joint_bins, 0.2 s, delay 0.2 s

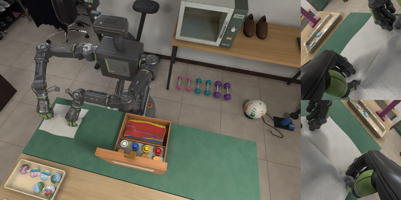R joints 77 84 -80 112 79 -50 14, 460 -371 773, 2 0 -100, 96 30 2, 5, tips 16 39 121, 21 57 123, 4 60 124, -13 58 122, -28 61 109. L joints 89 -9 -93 81 52 -75 75, 464 -201 775, 2 -1 -100, -93 36 -2, 14, tips 15 -34 123, 21 -63 125, 4 -65 125, -12 -64 122, -28 -66 110. Torso joints 234. Base. Camera 861 398 1864, -53 -12 -84, -24 97 1

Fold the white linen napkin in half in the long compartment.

128 127 128 127 128 128 128 7 128 130 128 128 127 128 128 127 128 128 128 128 128 127 128 128 128 128 127 128 128 127 4 127 137 131 128 124 130 128 127 129 128 127 128 128 127 128 128 128 128 128
